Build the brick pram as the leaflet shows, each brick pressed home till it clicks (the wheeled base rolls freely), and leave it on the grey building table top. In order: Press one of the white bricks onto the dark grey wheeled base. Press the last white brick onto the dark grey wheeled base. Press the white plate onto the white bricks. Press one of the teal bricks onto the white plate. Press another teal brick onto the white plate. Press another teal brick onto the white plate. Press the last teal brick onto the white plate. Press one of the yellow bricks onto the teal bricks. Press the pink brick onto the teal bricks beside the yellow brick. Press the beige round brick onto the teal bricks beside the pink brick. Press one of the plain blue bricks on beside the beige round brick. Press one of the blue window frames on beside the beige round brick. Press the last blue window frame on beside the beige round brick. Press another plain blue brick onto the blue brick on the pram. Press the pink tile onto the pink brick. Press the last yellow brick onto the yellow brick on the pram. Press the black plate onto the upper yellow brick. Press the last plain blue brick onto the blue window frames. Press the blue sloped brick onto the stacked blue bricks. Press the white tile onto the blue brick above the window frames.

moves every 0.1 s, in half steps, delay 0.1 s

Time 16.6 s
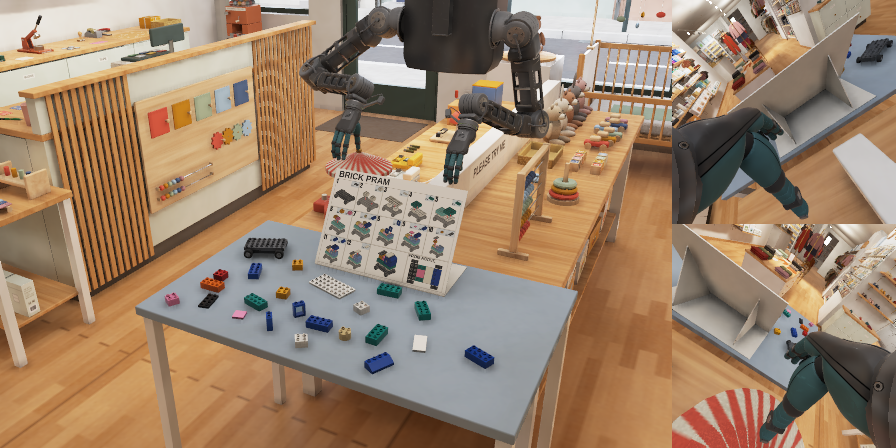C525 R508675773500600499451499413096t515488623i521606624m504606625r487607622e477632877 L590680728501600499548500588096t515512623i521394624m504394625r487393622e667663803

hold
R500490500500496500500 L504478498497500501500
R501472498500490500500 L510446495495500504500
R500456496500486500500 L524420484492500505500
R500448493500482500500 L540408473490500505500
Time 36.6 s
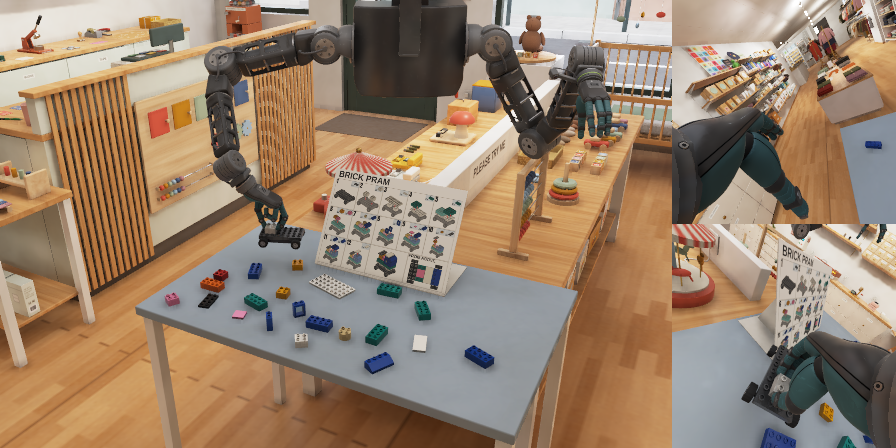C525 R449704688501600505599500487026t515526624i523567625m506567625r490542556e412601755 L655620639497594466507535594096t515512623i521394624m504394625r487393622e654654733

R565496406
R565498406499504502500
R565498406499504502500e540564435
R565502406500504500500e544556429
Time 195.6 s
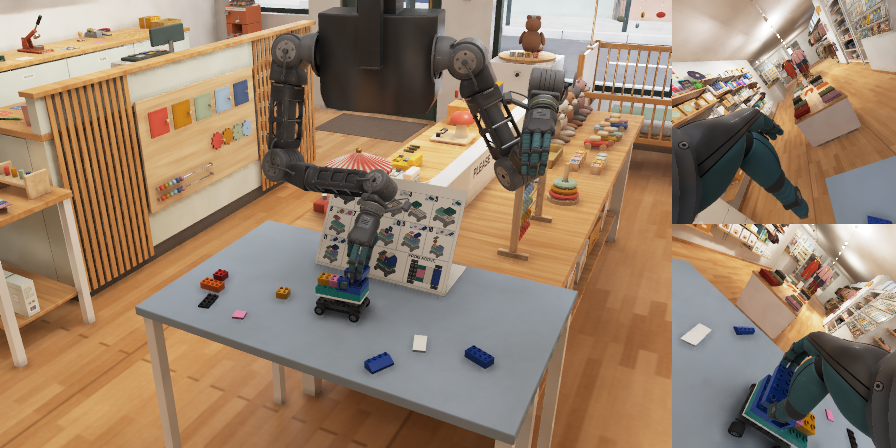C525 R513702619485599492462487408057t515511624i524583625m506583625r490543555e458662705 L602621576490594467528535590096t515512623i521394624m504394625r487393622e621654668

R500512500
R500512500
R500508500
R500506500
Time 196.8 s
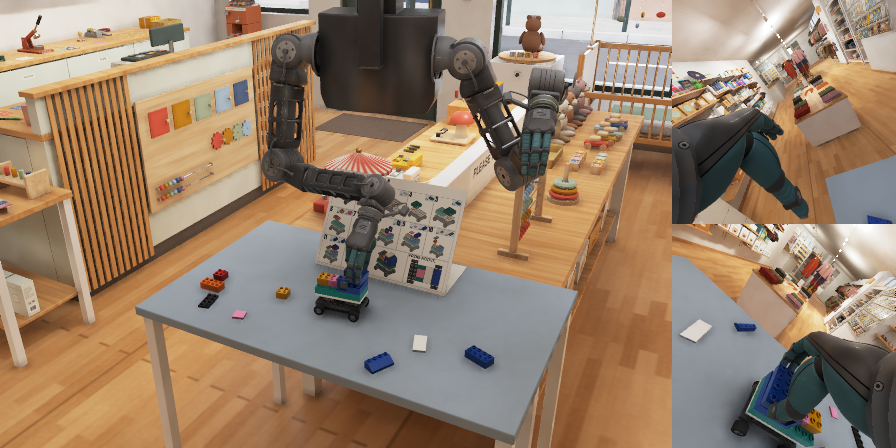C525 R512706619487599492462488408057t514511624i524583625m506583625r490543555e458662706 L602621576490594467528534590096t515512623i521394624m504394625r487393622e621654668

R490508496510500476500
R491508499509500477500e477498507
R494512501506500487500
R495514504
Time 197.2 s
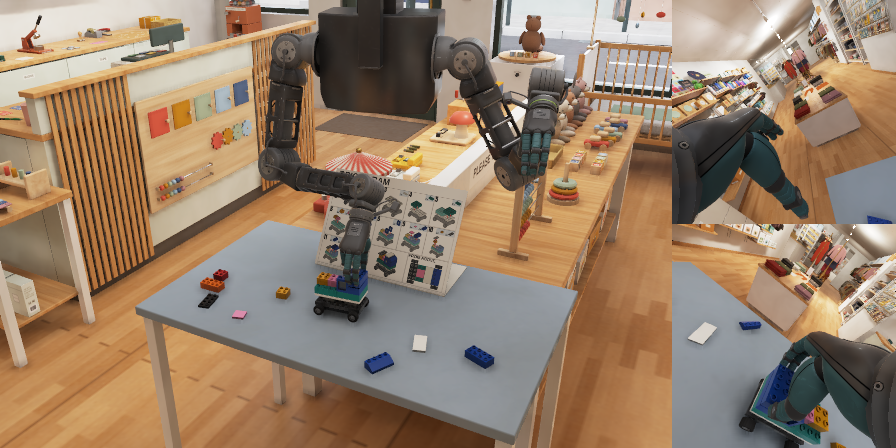C525 R511707618500600498461498408057t514511624i524583625m507583625r490543555e454662708 L602621576490594467528535590096t515512623i521394624m504394625r487393622e621654668

R497518505
R496522507
R495526508
R496530510t504536492
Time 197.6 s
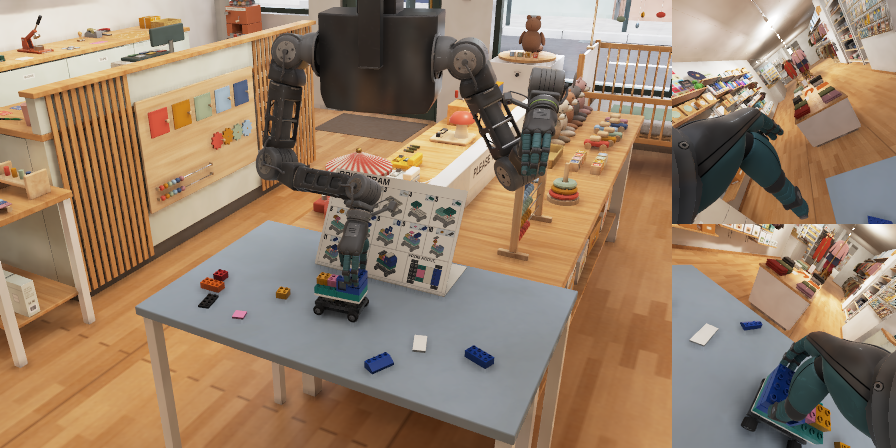C525 R511707618504600498461500408057t514511624i524583625m507583625r490543555e453662708 L602620576490594467528535590096t515512623i521394624m504394625r487393622e621654668

R496532510
R495532511
R493536515
R492538516
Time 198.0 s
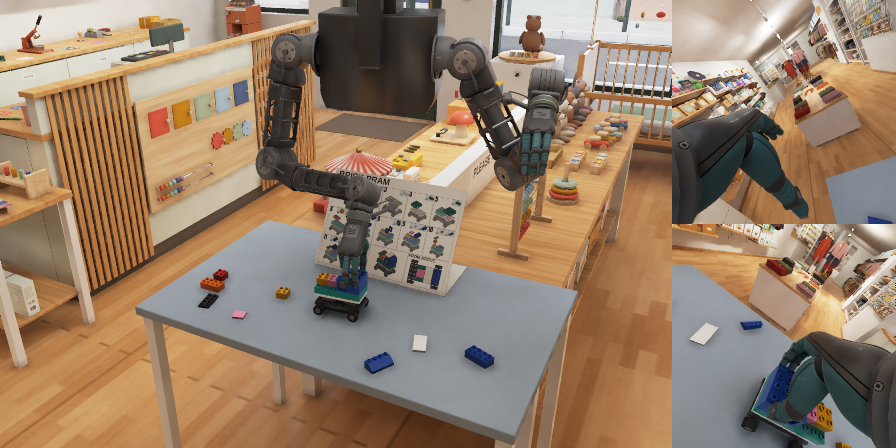C525 R511708618505600498461500408057t515510624i524582625m507583625r490543555e453662709 L602620576490594467528535590096t515512623i521394624m504394625r487393622e621654668

R495536516
R499530513
R502524513
hold
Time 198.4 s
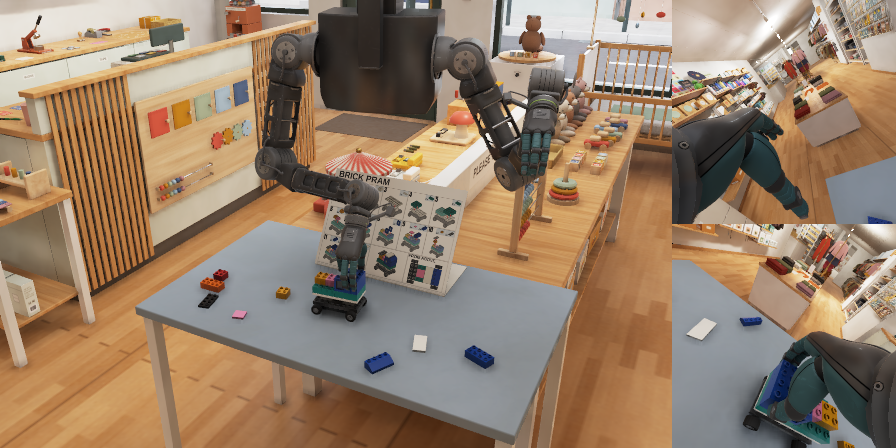C525 R509711619504600498461500408057t515511624i524583625m507583625r490543555e452662710 L602620576490594467528535590096t515512623i521394624m504394625r487393622e621654668

hold
R499524513t502524496i499488499m499488498
Rt500506500i500497500m500497500
Rt500498500i500501500m500501500
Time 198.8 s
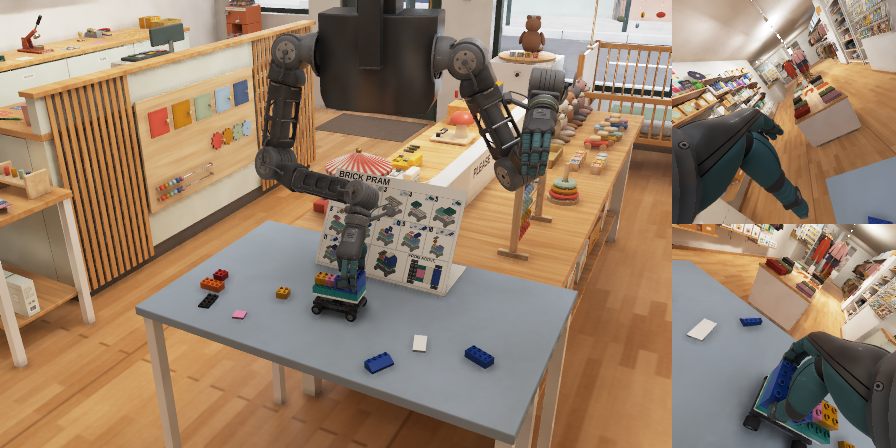C525 R509711619504600497461499408058t515511624i524583625m507584625r490543555e452662710 L602620576490594467528535590096t515512623i521394624m504394625r487393622e621654668

R502520513t500496500i500503500m500503500
R504506509t500491500i500505500m500505500r500500501
R502494504t501487500i499512500m500512500r500499505
R500486500t500492500m500512500r500498507
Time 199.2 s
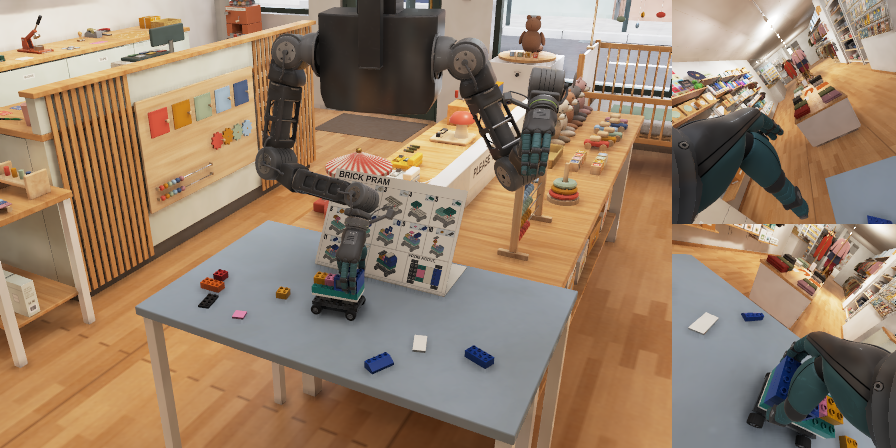C525 R509713621504600499461501408070t515504624i524589625m507589625r490543556e452662710 L602620576490594467528535590096t515512623i521394624m504394625r487393622e621654668

R499480497t500497500i500503500m500504500r500497507
R501482498t500501500i500498500m500497500r500499505
R500488500r500500503
Rt500501500r500500502
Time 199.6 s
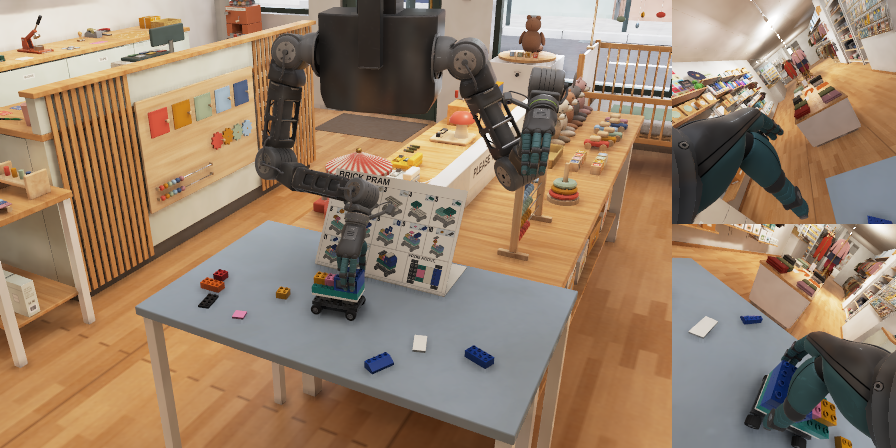C525 R509710621504600499461501408081t515499624i524595625m507595625r490540564e452662710 L602620576490594467528535590096t515512623i521394624m504394625r487393622e621654668

hold
Rr500500501
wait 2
Rt500499500i499501500m499494499
Rt500495500i496505500m498474491
Rt500491499i493509499m498459474
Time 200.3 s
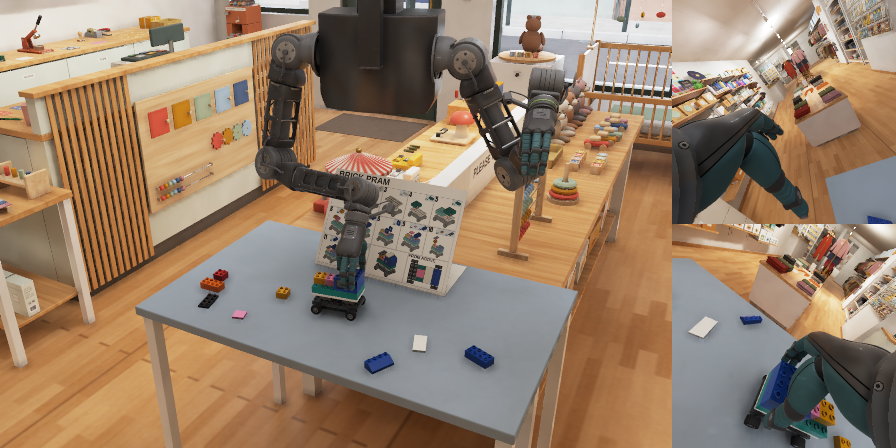C525 R509710621504600499461501408079t515499624i523594625m507593625r490540566e452662710 L602620576490594467528535590096t515512623i521394624m504394625r487393622e621654668

Rt500490499i493509498m500459460
Rm502473460
Rm503484470
Rm500497489
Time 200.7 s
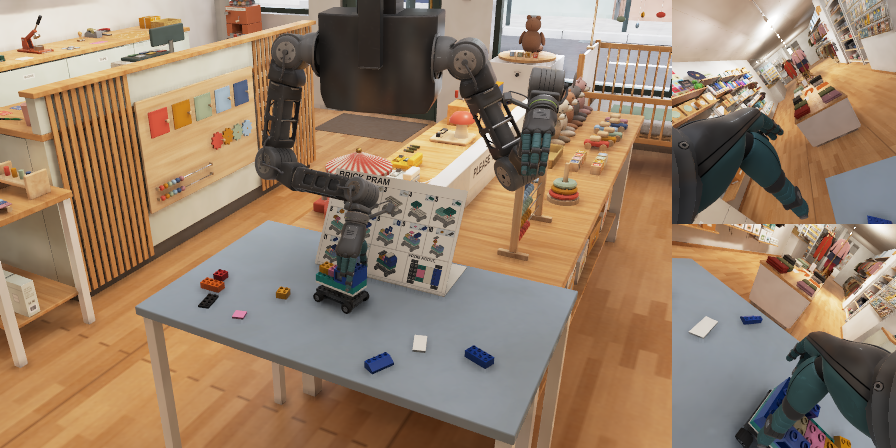C525 R509710621504600499461501408075t515485622i516605624m506547587r490540566e452662710 L602621576490594467528534590096t515512623i521394624m504394625r487393622e621654668

Rt500502501m500499496
hold
Ri500499501m500500499
R500484500i500483499
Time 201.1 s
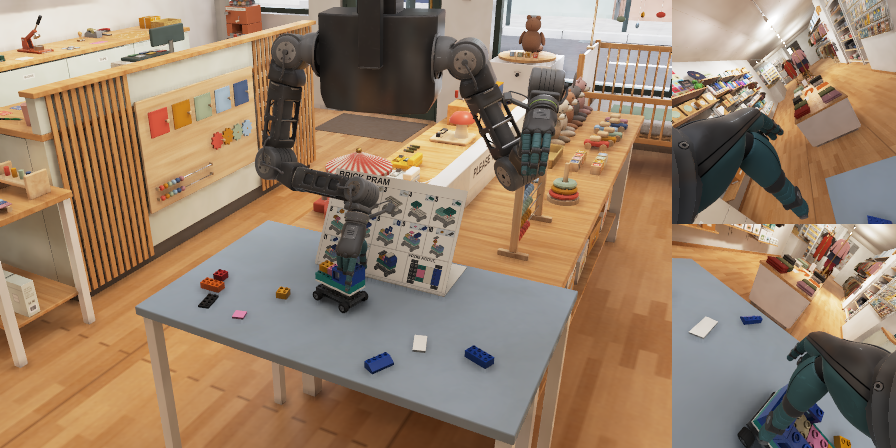C525 R509710621504600499461501408073t515487623i515605624m506543575r490540566e452662710 L602621576490594467528535590096t515512623i521394624m504394625r487393622e621654668

R498460499i500482497
R476454497500498500500t500501500i500486494
R441464496500496500500i501487484e447488505
R405480498502494501500t500503501i501489488
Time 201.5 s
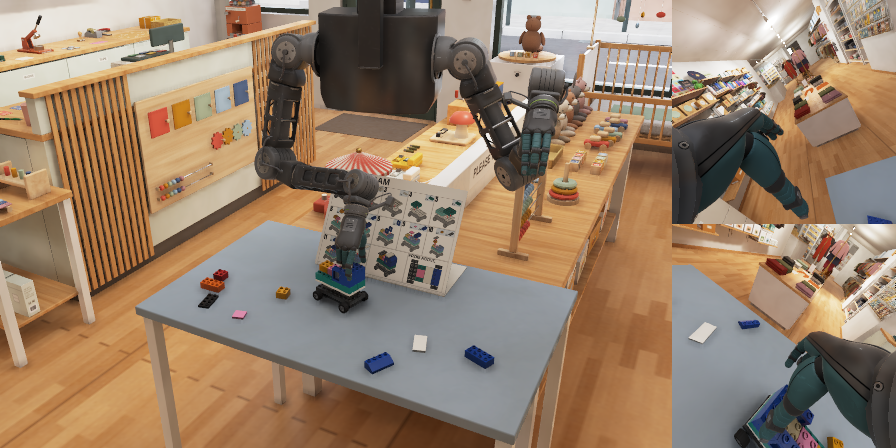C525 R508703621504600499461501408062t515488623i515587621m506543574r490540566e451662710 L602620576490594467528535590096t515512623i521394624m504394625r487393622e621654668

R387492496501494503500t499513503i500495501m500500499r500500499
R384502497499492502500t500509501i500498497m501500500r499500500
R384508497500492500500t500512499i500499496r500500501
R383512496502494501500t500508496i500501494r500500501e419460528
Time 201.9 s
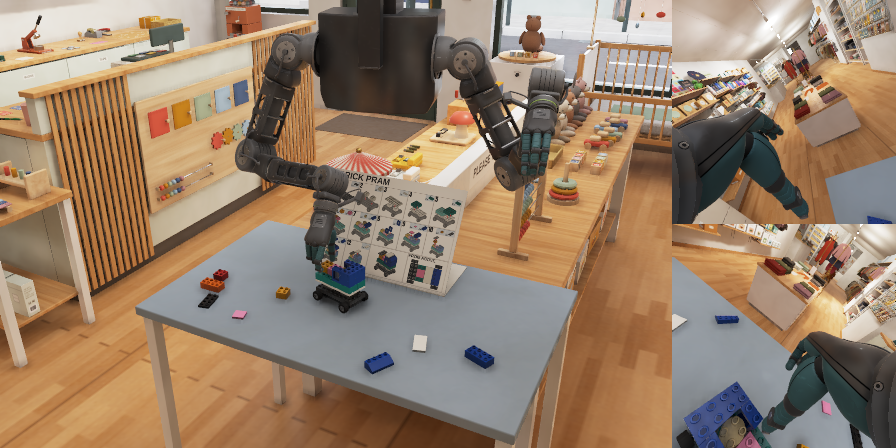C525 R490701620503600500465501406050t515495625i516578614m506543574r490540566e435657715 L602621576489594467528535590096t515512623i521394624m504394625r487393622e621654668

R386516495501494503500t500509492i500500499m499500500e424458524
R386522495499494502500t500512484m499500500
R386532498500494500500t501512485
R391542498500494500500t500510497i501494498m500500499r500500499
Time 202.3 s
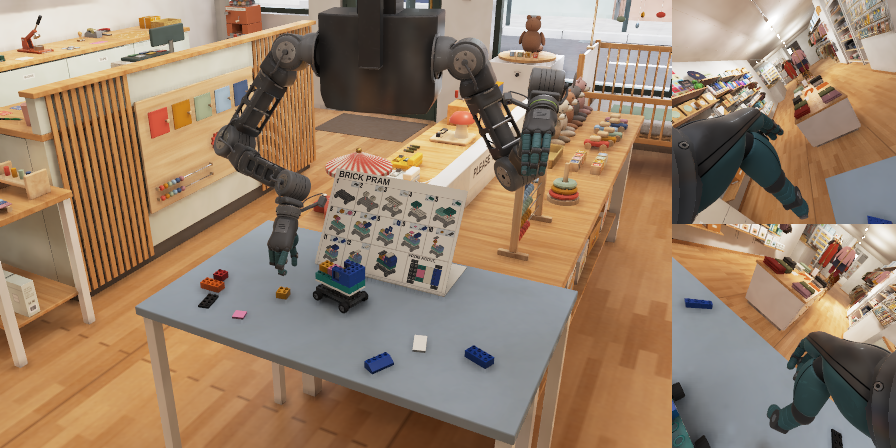C525 R463704619502600500470500405034t516511617i516576608m506543574r490540567e419649721 L602621576490594467528535590096t515512623i521394624m504394625r487393622e621654668

R397552495499494502500t500511502i502488495m500500497r500500497
R409564498501494503500t500500499i500501500m500500501r500500499
R424574498501494503500t500502495i500499500m500500499r500500499
R443578497499494502500t501495496i499508503m500500502r500500502
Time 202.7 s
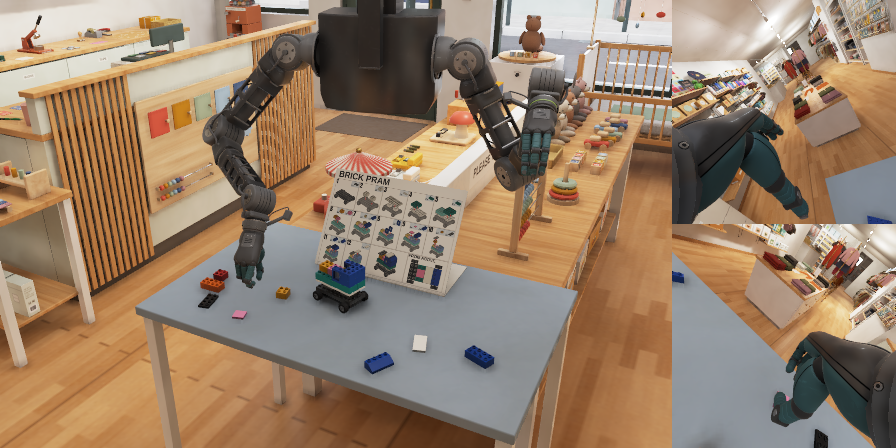C525 R441715619501600500474500403018t516523611i518568605m506543572r490540565e412643724 L602621576490594467528535590096t515512623i521394624m504394625r487393622e621654668

R465576499t500497498i499504501
R481564500500496500500t500497499r500500501e512510489
R493552500e511508486
R496530500499498502500
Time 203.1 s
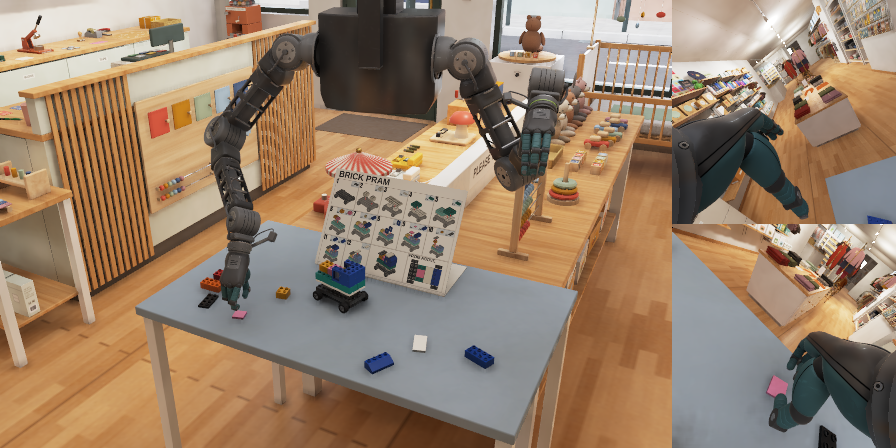C525 R432730619501600500478500403025t516518607i516575608m506543574r490540566e414644723 L602621576490594467528535590096t515512623i521394624m504394625r487393622e621654668

R500514500
hold
hold
hold
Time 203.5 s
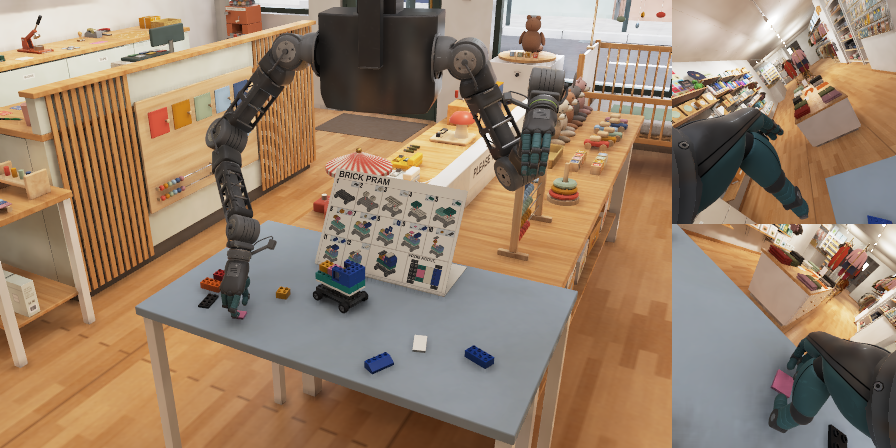C525 R432734618500600500479500402026t516518607i516575608m506543574r490540566e415645722 L602621576490594467528535590096t515512623i521394624m504394625r487393622e621654668

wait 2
R498504499
R498508496
R496510495
R498512496
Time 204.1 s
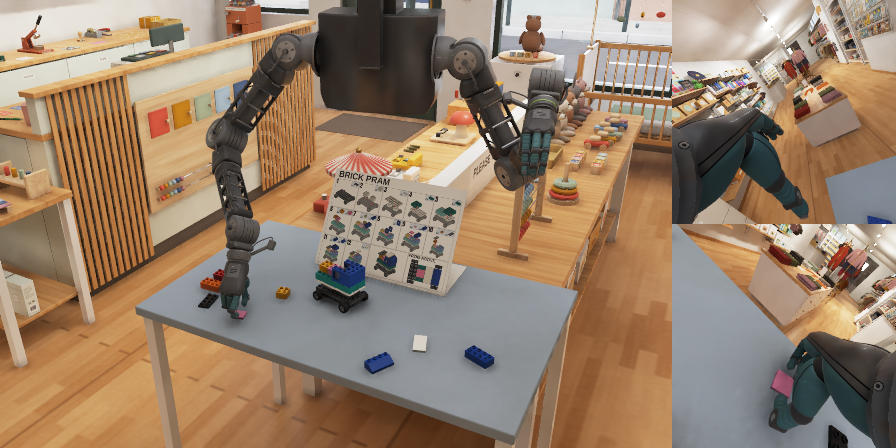C525 R432735618500600500479500402026t516518607i516575608m506543574r490540566e415646721 L602621576490594467528535590096t515512623i521394624m504394625r487393622e621654668

R498512499
R500512500
R500512500
R500512500
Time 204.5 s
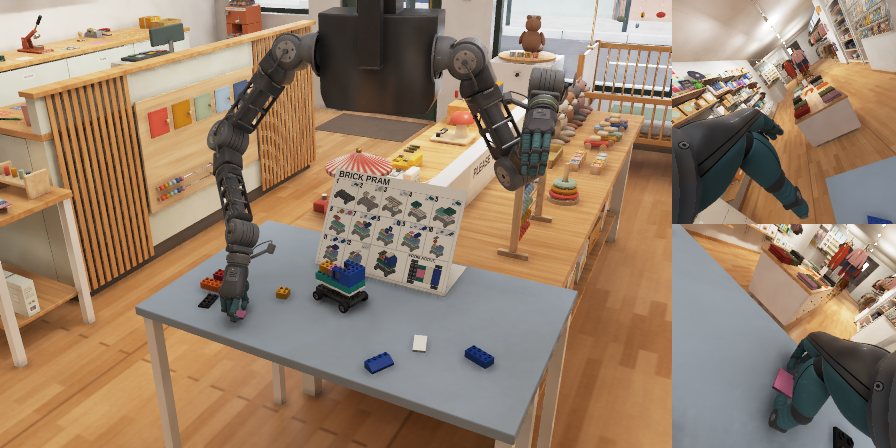C525 R431737618500600500479500402026t516518607i516575608m506543574r490540566e416646720 L602621576490594467528535590096t515512623i521394624m504394625r487393622e621654668

R502514501
R501500503i500502501
hold
hold
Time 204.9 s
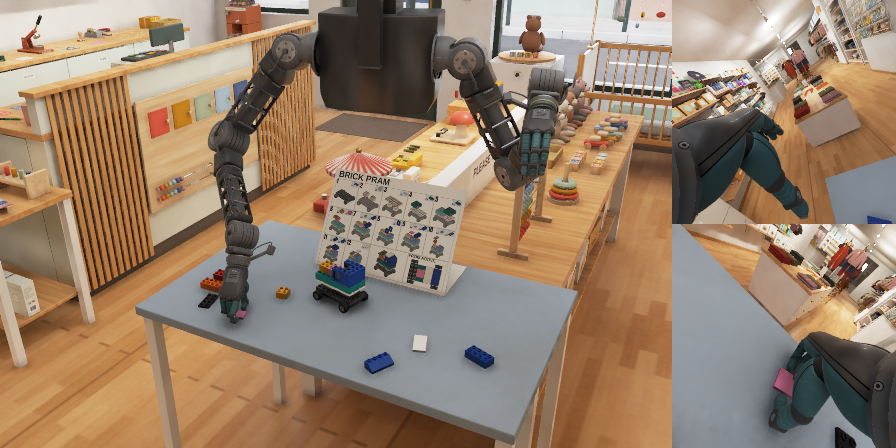C525 R431738617500600500479500402026t516518607i516575607m506543574r490540566e417647720 L602621576490594467528535590096t515512623i521394624m504394625r487393622e621654668

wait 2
Ri499501501
Rt501505500i500496501
hold
Ri501495500
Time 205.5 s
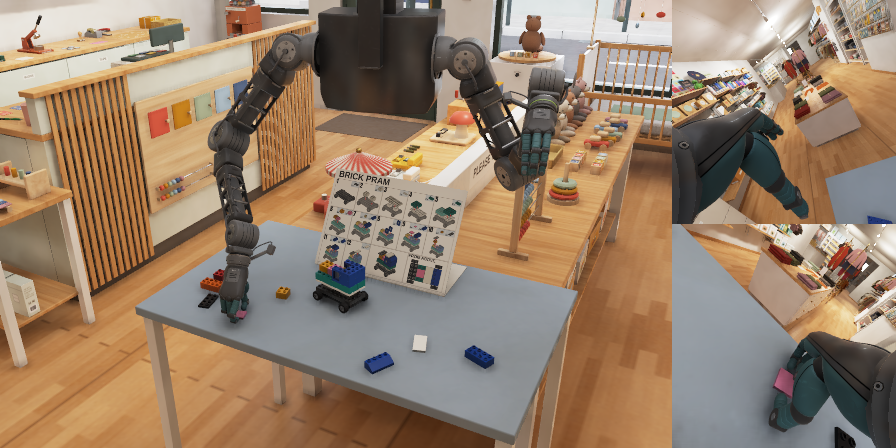C525 R431738617500600500479500402025t516519607i516575608m506543574r490540566e417647720 L602620576490594467528535590096t515512623i521394624m504394625r487393622e621654668

Ri501495500
Rt500501500i501495500
Rt499498500i500495500
Rt499496500i500495500
